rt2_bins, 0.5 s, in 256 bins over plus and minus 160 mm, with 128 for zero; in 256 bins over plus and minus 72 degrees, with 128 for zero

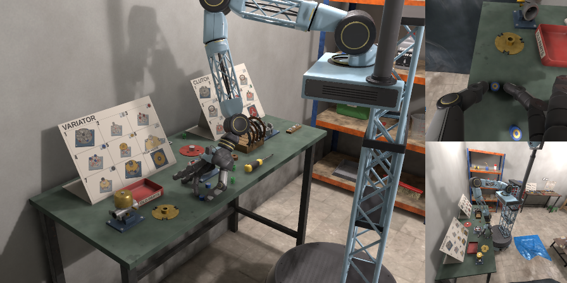R 459 385 23, 18 64 -74, 96 -27 0, 31, tips 0 -28 176, 30 121 160, 0 26 178, -30 124 157. Camera -128 1570 832, 38 -82 -42, -91 -42 0

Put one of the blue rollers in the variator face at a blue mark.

0 128 128 128 128 128 128 252 128 134 128 128 128 129 128 121 128 128 128 128
